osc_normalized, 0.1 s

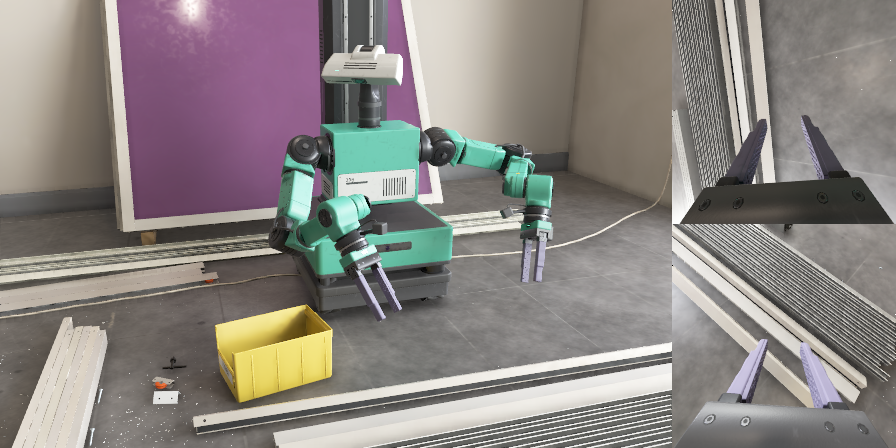R 618 -138 224, 52 33 -78, 58 -81 5, 48. L 457 295 177, 40 -26 -88, -91 0 -41, 50. Camera 1699 -517 791, -92 23 -31, 25 97 -2

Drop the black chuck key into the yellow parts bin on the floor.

[-0.025, -0.150, 0.018, 0.019, 0.012, -0.074, -0.19, 0.000, 0.000, 0.000, 0.000, 0.000, 0.000, -0.25]
